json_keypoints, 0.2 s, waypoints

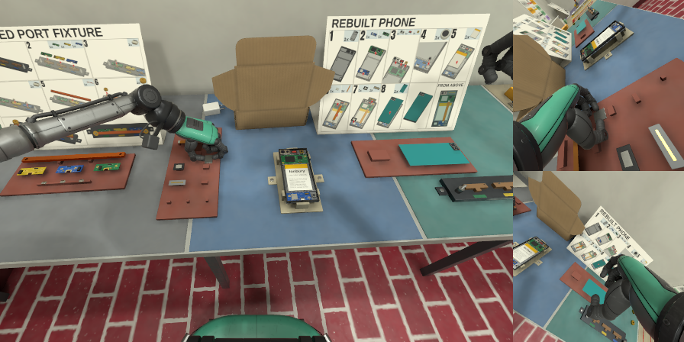R 434 -358 291, -1 0 -100, 98 17 -1, 24, tips 17 20 106, 16 73 108, 6 44 74, -10 40 66, -21 39 59. L 549 129 4, 0 -2 -100, -14 99 -2, 9, tips 17 -28 106, 18 -61 108, 6 -43 74, -10 -40 66, -21 -39 59. Base. Head 0 45. Camera 140 0 494, 60 0 -80, 0 -100 0
{"right": {"points": [434.7, -358.0, 410.5, 412.1, -361.4, 290.7, 455.1, -353.9, 290.3], "thumb": [17.0, 19.8, 106.3], "index": [16.4, 73.4, 107.7], "middle": [6.2, 43.5, 74.2], "ring": [-9.8, 40.1, 65.9], "little": [-21.1, 39.0, 59.3]}, "left": {"points": [548.9, 131.2, 123.7, 546.5, 143.0, 3.4, 550.5, 114.2, 4.0], "thumb": [17.4, -28.3, 106.3], "index": [17.9, -61.4, 107.8], "middle": [6.3, -43.4, 73.8], "ring": [-10.1, -40.5, 65.9], "little": [-21.5, -39.0, 59.4]}, "base": [0.0, 0.0, 0.000], "head": [0.000, 0.785]}

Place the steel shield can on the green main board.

{"right": {"points": [435.0, -357.9, 410.6, 411.9, -361.1, 290.8, 455.6, -354.1, 290.3], "thumb": [17.0, 19.9, 106.3], "index": [16.5, 73.9, 107.7], "middle": [6.2, 43.6, 73.4], "ring": [-9.9, 40.0, 65.6], "little": [-20.8, 39.0, 59.3]}, "left": {"points": [548.7, 131.3, 123.7, 546.5, 141.0, 3.4, 550.0, 116.4, 3.9], "thumb": [17.3, -30.4, 105.0], "index": [17.9, -57.4, 106.8], "middle": [6.3, -43.4, 69.5], "ring": [-10.1, -40.5, 61.6], "little": [-20.5, -39.1, 56.4]}, "base": [-0.1, 0.5, 0.000], "head": [0.001, 0.783]}
